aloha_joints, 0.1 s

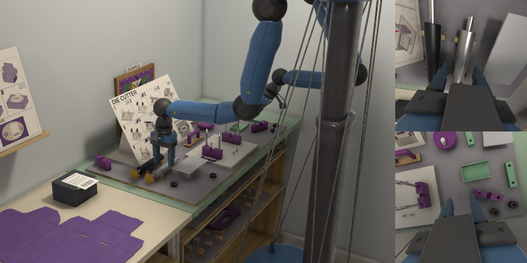R joints 1 -38 123 1 -55 -2, 307 -217 126, 50 1 -87, 0 -100 0, 38. L joints 13 4 85 0 -89 -103, 447 302 69, 0 0 -100, -100 0 0, 56. Torso joints 831. Base. Camera -625 1845 1001, 47 -79 -39, -86 -52 1
[0.230, 0.065, 1.487, 0.000, -1.552, -1.796, 0.60, 0.018, -0.670, 2.145, 0.017, -0.954, -0.029, 0.41, 0.831, 0.000, 0.000, 0.000]

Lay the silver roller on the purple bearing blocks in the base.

[0.226, 0.072, 1.414, 0.000, -1.486, -1.801, 0.17, 0.020, -0.671, 2.145, 0.018, -0.953, -0.030, 0.41, 0.831, 0.000, 0.000, 0.000]
